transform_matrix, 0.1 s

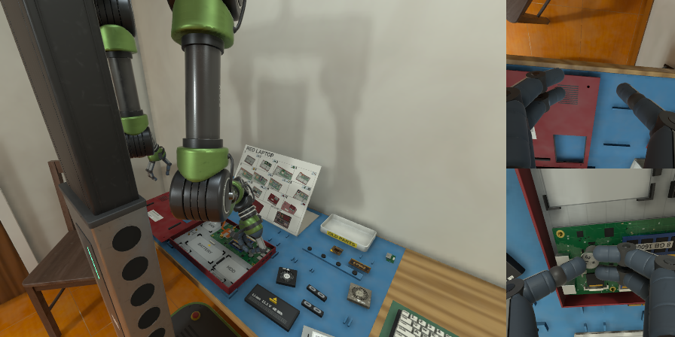R 230 -187 36, 0 -1 -100, 1 100 -1, 7, tips 0 -13 129, 12 11 130, -12 11 131. L 265 490 108, 0 0 -100, 100 0 0, 57, tips 0 38 146, 12 -37 147, -12 -36 147. Base. Camera -245 -623 652, 68 61 -41, 67 -74 0
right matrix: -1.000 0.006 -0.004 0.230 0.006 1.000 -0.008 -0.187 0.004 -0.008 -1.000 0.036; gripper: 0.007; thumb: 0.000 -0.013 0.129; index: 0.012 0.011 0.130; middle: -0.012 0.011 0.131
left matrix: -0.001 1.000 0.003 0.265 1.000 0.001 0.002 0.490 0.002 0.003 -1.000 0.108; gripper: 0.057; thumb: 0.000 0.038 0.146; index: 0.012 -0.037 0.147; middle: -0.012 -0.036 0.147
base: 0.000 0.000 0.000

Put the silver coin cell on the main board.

right matrix: -1.000 0.005 -0.005 0.230 0.005 1.000 -0.005 -0.186 0.005 -0.005 -1.000 0.032; gripper: 0.000; thumb: 0.000 -0.011 0.128; index: 0.012 0.009 0.129; middle: -0.012 0.009 0.130
left index: 0.012 -0.037 0.146
